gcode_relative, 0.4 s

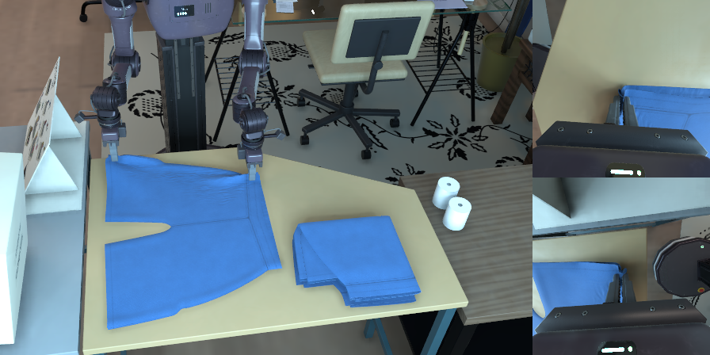R 415 -338 46, 13 -2 -99, -98 17 -13, 4. L 599 56 26, 7 -1 -100, 98 -17 7, 6. Base. Camera 1910 -420 1363, -67 27 -69, 33 94 5

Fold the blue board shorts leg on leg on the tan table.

T1 G91 G1 X-1.5 Y0.4 Z28.2 A-1.0 B-5.7 C0.0 S0.0
T2 G91 G1 X-7.6 Y1.6 Z10.3 A-0.5 B-3.8 C-0.1 S6.9
